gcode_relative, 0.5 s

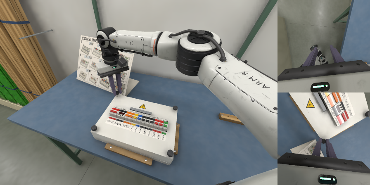R 594 -50 95, 0 0 -100, -24 97 0, 18. L 360 352 163, 0 0 -100, 92 -38 0, 55. Base. Camera 150 -26 473, 71 -23 -67, -30 -95 0

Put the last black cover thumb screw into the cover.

T1 G91 G1 X-0.8 Y0.0 Z-6.7 A0.0 B0.0 C0.0 S0.5
